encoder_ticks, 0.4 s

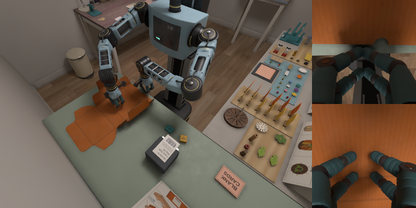R joints 72 13 -82 72 -106 86 149, 521 -20 25, 0 5 -100, 4 100 5, 19, tips 18 -18 131, 19 17 131, -19 17 131, -19 -17 131. L joints 71 26 -94 119 -108 88 1, 316 29 16, -4 0 -100, -4 -100 0, 0, tips 18 3 131, 19 -8 131, -19 -6 130, -19 6 130. Torso joints 656. Base. Camera 752 514 752, -43 -40 -81, -68 73 0
2869,2199,1119,2862,837,3021,3747,19,18,-18,131,19,17,131,-19,17,131,-19,-17,131,2856,2349,983,3399,814,3048,2060,0,18,3,131,19,-8,131,-19,-6,130,-19,6,130,656,0,0,2048

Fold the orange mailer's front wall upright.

2861,2191,1109,2843,827,3012,3742,24,18,-20,131,19,20,131,-19,20,131,-19,-20,131,2853,2348,981,3395,813,3045,2058,0,18,-2,128,19,3,127,-19,2,127,-19,-2,127,656,0,0,2048
